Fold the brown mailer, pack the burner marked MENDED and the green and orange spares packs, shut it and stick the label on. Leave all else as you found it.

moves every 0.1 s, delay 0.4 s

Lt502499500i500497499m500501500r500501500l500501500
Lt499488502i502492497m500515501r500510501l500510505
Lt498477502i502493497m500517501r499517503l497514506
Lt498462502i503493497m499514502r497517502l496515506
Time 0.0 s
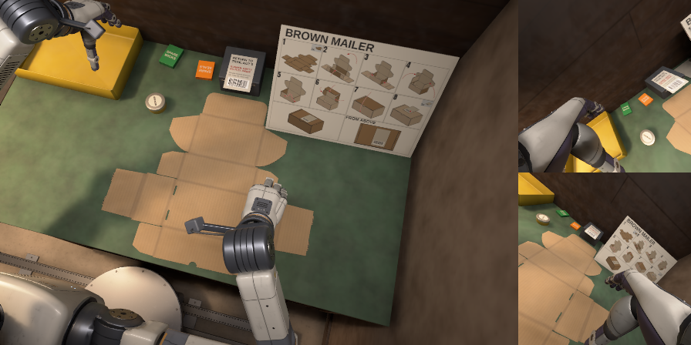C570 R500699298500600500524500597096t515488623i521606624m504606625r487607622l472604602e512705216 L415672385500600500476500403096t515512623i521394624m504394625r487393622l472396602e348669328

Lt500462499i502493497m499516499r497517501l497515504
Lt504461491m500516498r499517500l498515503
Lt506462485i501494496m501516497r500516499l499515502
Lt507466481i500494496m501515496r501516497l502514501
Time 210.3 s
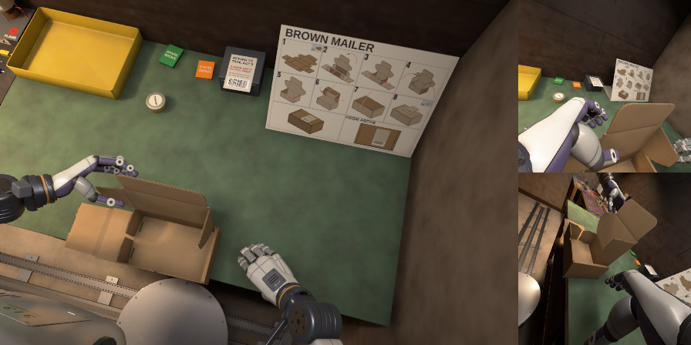C570 R502719265493599508434489575096t515488623i521606624m504606625r487606622l472604602e536644171 L427694310581554478474498403058t515491624i521417626m504419625r487417622l472418611e304647295

L486512499498499493500
R499500499 L487512499499499494500
R495501497501500500500 L491510498499500494500
R491502494502501501500 L491510498499500495500
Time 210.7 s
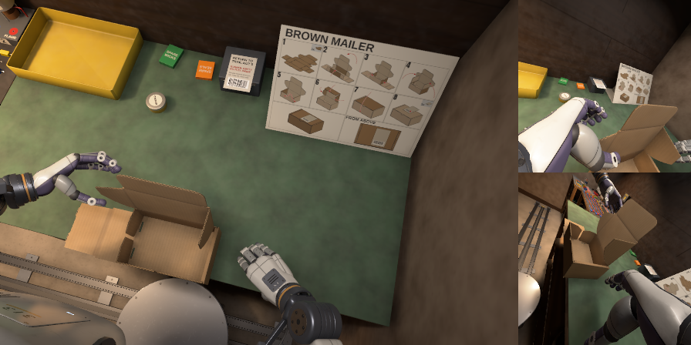C570 R502719265493599508434489575096t515488623i521606624m504606625r487606622l472604602e536644171 L419695311585548478475499403064t515493624i521414625m504414625r487414622l473411609e297644285

R489502493 L491509500499499496500e511540435
R489502492502501501500 L487511500499498497500e517537434
R490502493502501502500 L486511500499498497500e519527446
R490503493502501502500 L487510501500499496500e517518461
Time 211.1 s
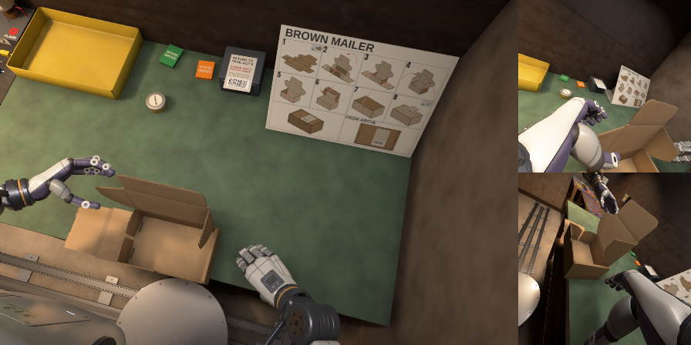C570 R501719265492599509434488575096t515488623i521606624m504606625r487606622l472604602e535644170 L414700311589539477475499403064t515493624i521414625m504414625r487414622l472411609e294651271

R490503494501502501500 L490509501500499496500e516515472
R485503493501503501500 L488512501499499495500e518516472
R473503491502506502500 L480519499498500492500e525519467
R462504490503510502500 L474524496499501491500e526517471
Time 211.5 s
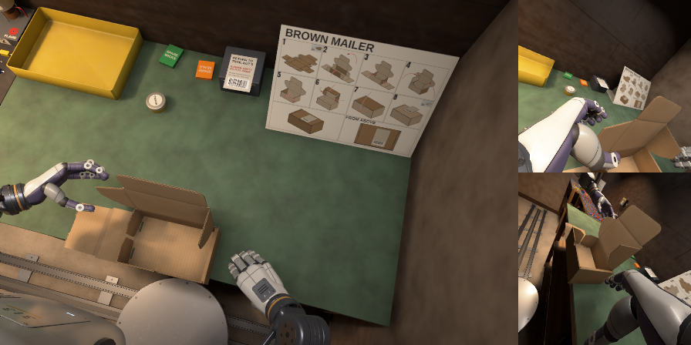C570 R496720261490599512436485575096t515488623i521606624m504606625r487606622l472604602e531644166 L409704310591534478477499403064t515493624i521414625m504414625r487414622l472411609e301666245

R456503495501515501500e425529473 L478520493503504496500e513508487
R455502503499518500500e402535478 L485513492506508504500e497498503
R455501508497519499500e392529488 L491508493507511509500
R455502509497520499500e398515496 L495506493507512511500
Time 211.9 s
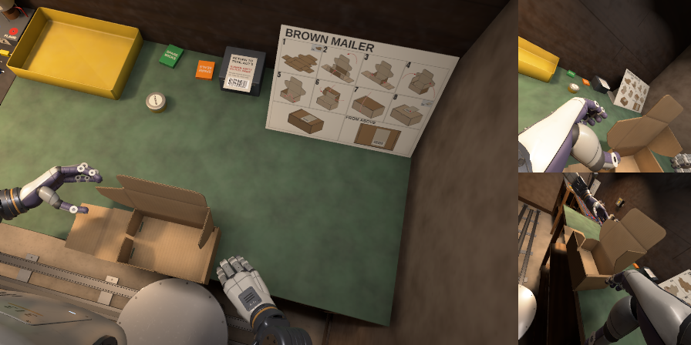C570 R487722258489598515442482579096t515488623i521606624m504606625r487606622l472604602e524646161 L402710310594525478477499403064t515493624i521414625m504414625r487414622l472411609e309673232

R456502508497520498500e411501502 L497505492508512512500
R463501506498517498500e430493505 L497504491509512512500
R479499503499509499500 L497504490509512512500
L498505490508512512500
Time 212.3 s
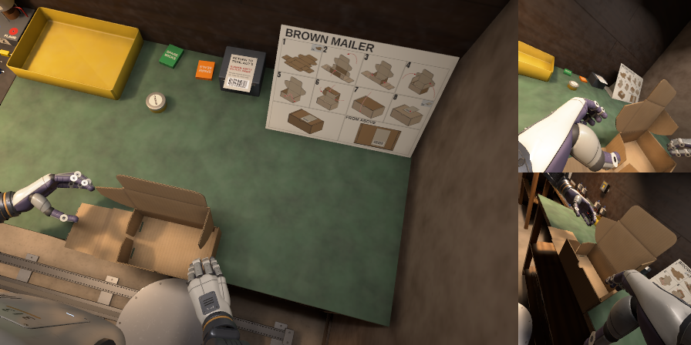C570 R468723259493599515464483592096t515488623i521606624m504606625r487606622l472604602e487658151 L396716306589533469465506406064t515493624i521414625m504414625r487414622l472411609e310674231

L499504491508512513500
R502501500 L498505490509512513500
L497505490509512512500
L496505490508512511500
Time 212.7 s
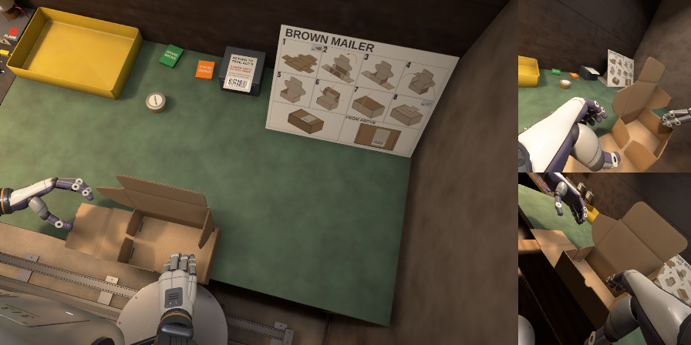C570 R455723261498599514483486597096t515488623i521606624m504606625r487606622l472604602e457657152 L394719302575552460448509415064t515493624i521414625m504414625r487414622l472411609e304668237

L497505490508512512500
L497505489508512512500
L498505490509512512500
L498505489509512512500
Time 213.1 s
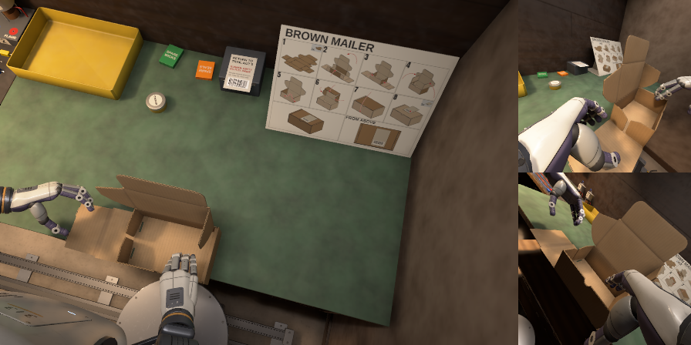C570 R456723261497599514482486597096t515488623i521606624m504606625r487606622l472604602e458657152 L393721297556570456433508427064t515493624i521414625m504414625r487414622l472411609e298663244

L498505489508512512500
L497506489508512512500
L497506489509512512500
L497506489509512512500
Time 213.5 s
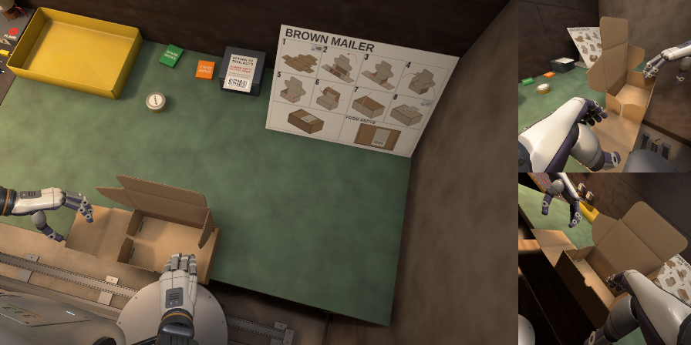C570 R456723261497599514482486597096t515488623i521606624m504606625r487606622l472604602e458657152 L390724293535583457420503440064t515493624i521414625m504414625r487414622l472411609e295658251

L498506489508512512500
L498506488508512512500
L498506488508512512500
L497505490507511511500
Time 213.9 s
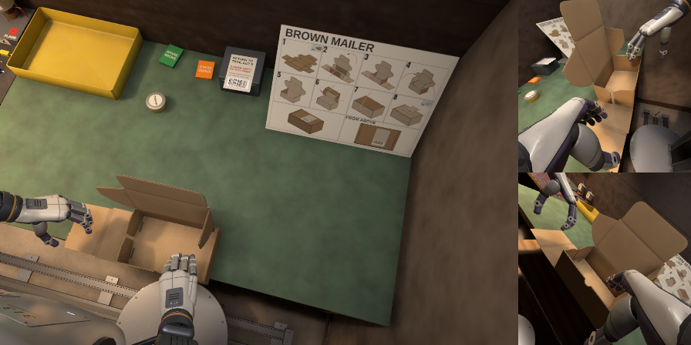C570 R456723261497599514482486597096t515488623i521606624m504606625r487606622l472604602e458657152 L388727288512593464411494455064t515493624i521414625m504414625r487414622l472411609e295658254

L498503494504506506500
hold
hold
hold
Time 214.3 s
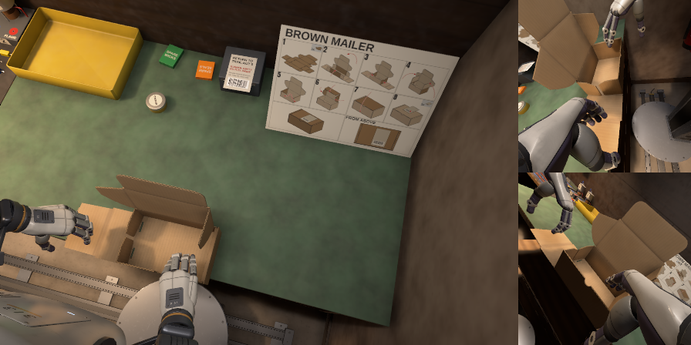C570 R456723260497599514482486597096t515488623i521606624m504606625r487606622l472604602e458657152 L387730284489596475406482470064t515493624i521414625m504414625r487413622l472411609e297661255

hold
hold
R500500501
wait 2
Lt500496500i500497500m500503500r500503500l500501500
Lt500481500i499498501m499510501r500512500l497505501
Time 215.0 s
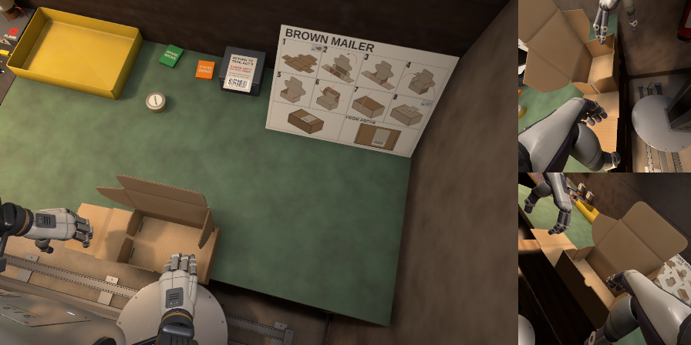C570 R456723260497599514482486597096t515488623i521606624m504606625r487606622l472604602e458657152 L386730283485596477406479472064t515493624i521414625m504414625r487413622l472411609e298662255

Lt499477501i500484498m499509502r498511501l498515503
Lt502467494i502484497m500515496r499516497l498515502
Lt505464487i503484497m501515496r500515496l499515501
Lt507465483i503484495m501515495r501515496l502515500
Lt507469479i502484494m501514494r502514494l503514499
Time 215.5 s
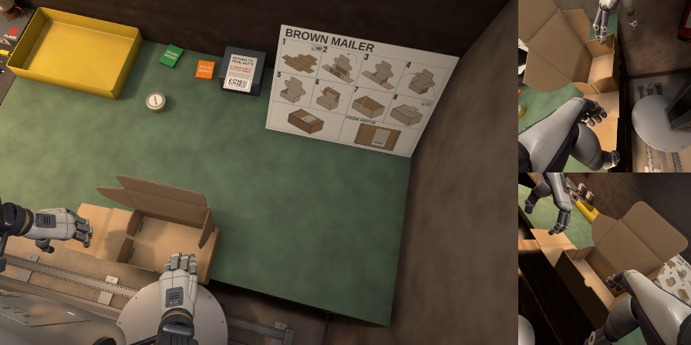C570 R456723261497599514482486597096t515488623i521606624m504606625r487606622l472604602e458657152 L386730283485596477406479472058t515488624i521412626m504417625r487417622l472413610e298662255

Lt506475478i501485493m500514493r502514494l505513498
Lt505480479i501487492m500513492r502513493l505513497
R501500500 Li501489493m500512491r501512492l505512496
Li501490493m501511491r501512491l505512495
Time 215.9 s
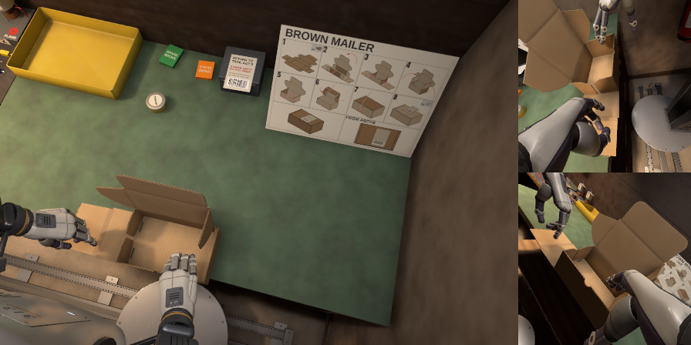C570 R456723261497599514482486597096t515488623i521606624m504606625r487606622l472604602e457657152 L386730283485596477406479472017t519446614i524392622m504436622r486437618l470432612e298662255

Lt501498498i501490492m500511490r502511491l505512494
Li500493493m500510489r502510490l505511493
Re515502498 Lt504500500i500494494m500509489r501509489l506510493
Re530505497 Li501493492m500508489r501508489l507508494
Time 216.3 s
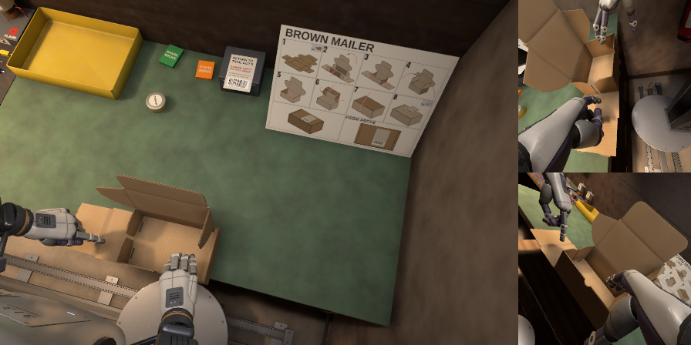C570 R456723261497599514482486597096t515488623i521606624m504606625r487606622l472604602e458657152 L386730283485596477406479472000t526419590i525374613m505452612r488454610l476450609e298662255

R500500500e537506497 L501500500t504501499i501493492m500507488r501507489l507507494
Re537506499 Lt502501500m500505489r501506488l505503496
Re537505501 Lt498500500m500502491r501505489l504501496
Re536505504 Lt496500501m500500494r500502491l503501497
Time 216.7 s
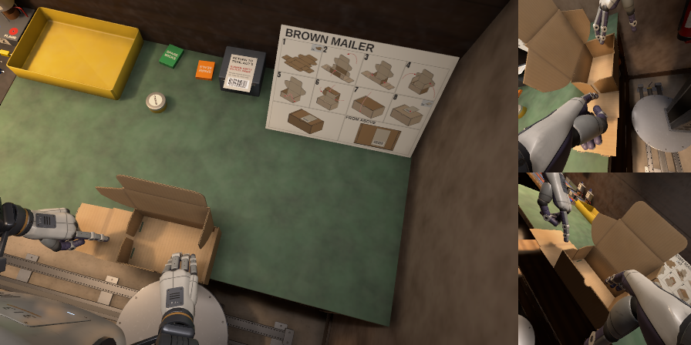C570 R456723261497599514482486597096t515488623i521606624m504606625r487606622l472604602e460658152 L386730283485596477406479472000t528416588i526363604m505466599r491467597l475462603e298662255

R498502502494502500500e524514510 Lm500499495r500500494l503501497
R498505504487504499500 Lt497500500m500499495r500499495l504501496
R497507506483504498500e492531525 Lm500498495r500499495
R496507506482504498500e495533530 Lm500498496r500499495l503500496
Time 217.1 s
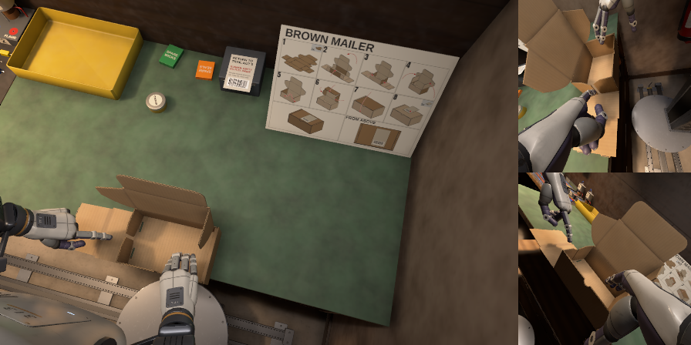C570 R456723261497599514482486597096t515488623i521606624m504606625r487606622l472604602e475660152 L386730283485596477406479472000t531417587i527357597m505473585r492475583l482469596e298662255

R497507506482504498500e499534535 Lm500498496r500498495l504500496
R498508506482504499500e499532537 Lm500498496r499498496l504500496
R498510505482504499500e501530539 Lm500498496r499498496l504501495
R498513505482503498500e504527539 Lm500497496r499498496
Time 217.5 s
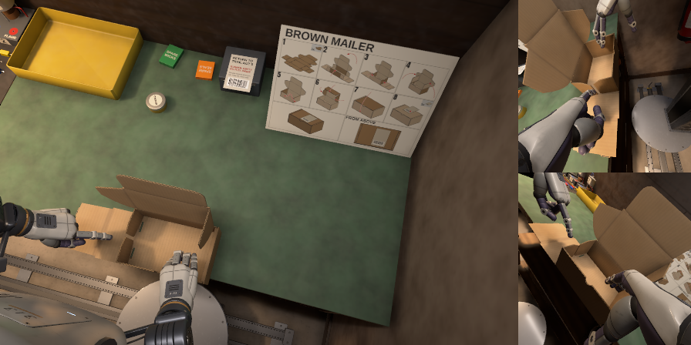C570 R456725261499600499486501599096t515488623i521606624m504606625r487606622l472604602e479669159 L386730283485596477406479472000t527417588i527357596m505471578r492475575l483470593e298662255

R498519504484502499500e509522537 Lm500497497r500498496l504501495
R499524503485501499500e512516532 Lm500497497r500497496l504500495
R500522501490500500500e509510521 Lm500497497r500497496
R501514500496500500500e505504508 Lm500497497r499497497l503500496
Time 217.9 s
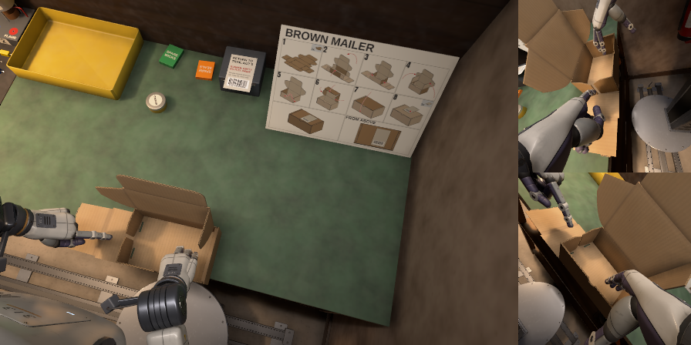C570 R454728263501596473493527596096t515488623i521606624m504606625r487606622l472604602e479682174 L386730283485596477406479472000t526417588i527357596m505468573r491472570l484470589e298662255

R501510499 Lm500497497r499497497l503500495
R500510498 Lm500497497r499497497
R500509497m499503501 Lr499497497l502500495
Ri501501500 Lr499497498l502500495
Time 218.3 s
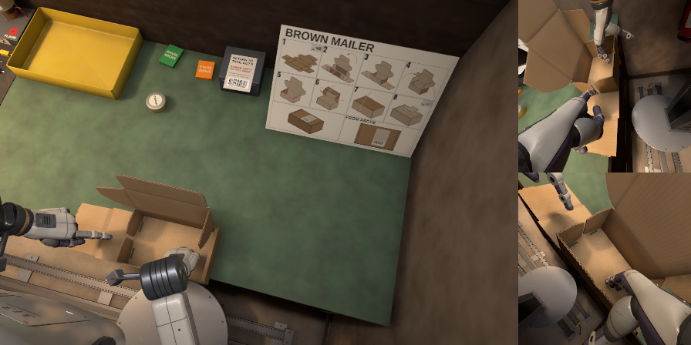C570 R454737264502589454495546588096t515488623i521606624m504606625r487606622l472604602e482689187 L386730283485596477406479472000t526417588i527357596m505464569r491468564l485471584e298662255

R501508497m500505501 Lm500499499l502500495
Ri501502499m500506501 Ll501500495
Rm500508501 Ll501500495
Ri502504499m500509500
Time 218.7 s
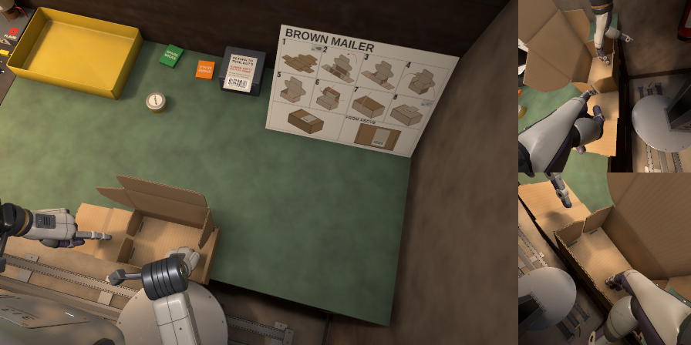C570 R454738264502590456495544590096t515488623i520604625m504602625r487606622l472604602e483689187 L386730283485596477406479472000t526417588i527357596m505461565r490464560l485472580e298662255

Ri502501500m500511500 Ll500500496
Rm499512500 Ll500500496
Ri501503499m499513500 Ll500499496
Ri501504499m499514500 Ll501499496
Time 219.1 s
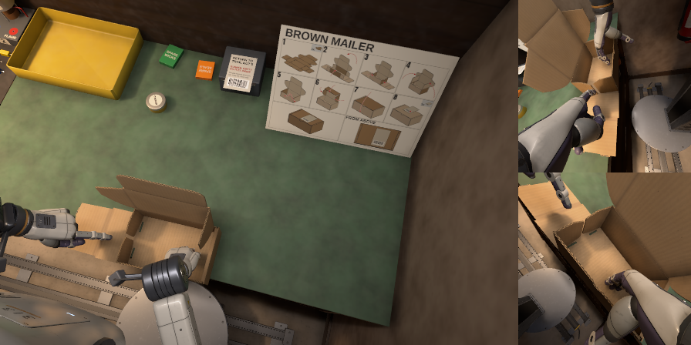C570 R454738265502590457495543590096t515488623i520604625m504601625r487606622l472604602e483689187 L386730283485596477406479472000t526417588i527357596m505460564r490462558l484472575e298662255

Ri500503499m499515499 Ll501499496
Ri499499500m499516498 Ll500499496
Rm499517498 Ll500498497
Rm499518497 Ll500498497
Rm500519497 Ll500498497
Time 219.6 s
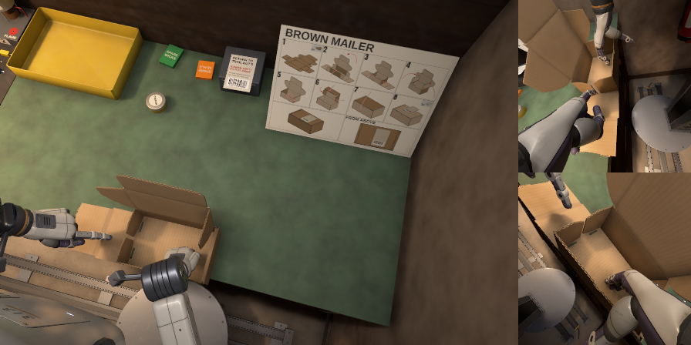C570 R454738265502590457496543590096t515488623i522608624m504601626r487606622l472604602e483689187 L386730283485596477406479472000t526417588i527357596m505460564r490462558l483471568e298662255

Rm500520497 Ll500498496
hold
Rm500521496 Ll500498497
Rm499522496 Ll500498497
Ll500498497
Rm499523495 Ll500498497
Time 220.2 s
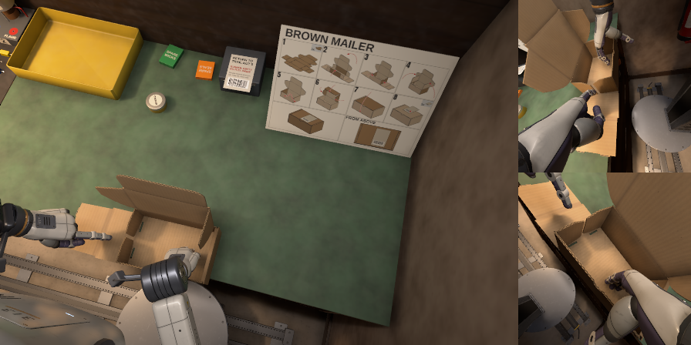C570 R454738264502590457496543590096t515488623i521606624m504602626r487606622l472604602e483689186 L386730283485596477406479472000t526417588i527357596m505460564r490462559l481468561e298662255

Rm499524495 Ll500498497
Ll500497497
Rm500524494 Ll500497498
Rm500525494 Ll500498498
Ll500499499
hold
Rm500525493
hold
Rm499526493
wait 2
